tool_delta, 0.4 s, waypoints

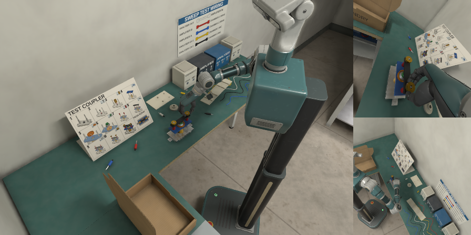R 63 982 970, 1 100 -2, -95 0 -30, 20, tips 14 28 124, 24 63 125, 6 64 125, -10 41 58, -21 40 53. Base. Camera 1113, 0 72 69, 100 0 0

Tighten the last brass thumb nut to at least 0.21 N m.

R499500499499499598486t503520494i497490497m500491497r500501498l500501498 B500500500
